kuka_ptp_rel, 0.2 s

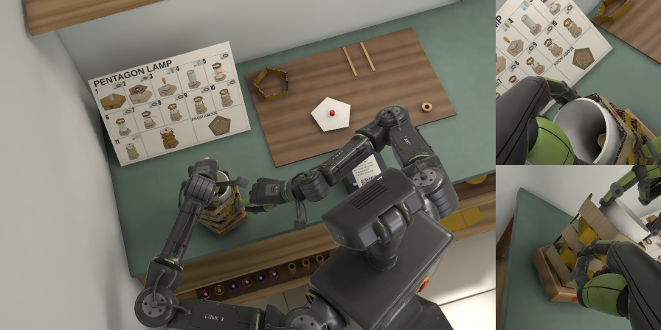R joints 55 35 -80 128 15 -66 59, 415 8 87, 25 17 -95, 77 56 30, 0, tips 33 78 95, 29 110 121, 6 40 65, -10 38 59, -22 38 54. L joints 92 38 -90 104 74 -58 31, 513 61 183, -1 0 -100, -77 64 0, 82, tips 15 1 124, 24 -95 126, 6 -96 125, -10 -43 56, -22 -42 51. Torso joints 385. Base. Camera -182 429 1740, 38 -27 -88, -71 -70 -9

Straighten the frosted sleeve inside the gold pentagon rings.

L: GRIP(80.3)
L: SET_thumb({thumb_x 0.0, thumb_y 9.0, thumb_z -1.0})
L: SET_index({index_x 0.1, index_y -5.2, index_z -0.9})
L: SET_middle({middle_x -0.9, middle_y -6.2, middle_z -0.9})
